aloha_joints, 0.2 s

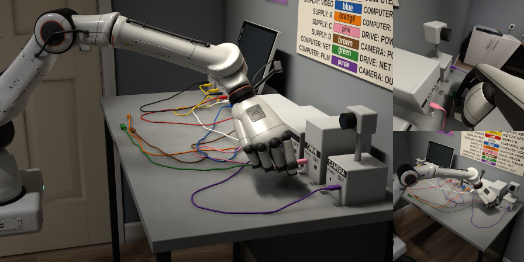R joints 22 34 72 -50 56 81, 763 -364 834, 38 4 -92, -3 -100 -5, 1, tips 26 51 154, 26 81 156, 9 64 88, -14 61 79, -31 60 72. Torso joints 289. Base. Camera 268 -1483 1327, 23 92 -31, 97 -24 -1
[0.385, 0.591, 1.261, -0.865, 0.971, 1.415, 0.01, 0.026, 0.051, 0.154, 0.026, 0.081, 0.156, 0.009, 0.064, 0.088, -0.014, 0.061, 0.079, -0.031, 0.060, 0.072, 0.289, 0.000, 0.000, 0.000]

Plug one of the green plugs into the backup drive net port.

[0.386, 0.635, 1.202, -0.836, 0.949, 1.364, 0.00, 0.028, 0.066, 0.148, 0.028, 0.067, 0.149, 0.009, 0.064, 0.088, -0.014, 0.061, 0.079, -0.031, 0.059, 0.072, 0.290, 0.000, 0.000, 0.000]
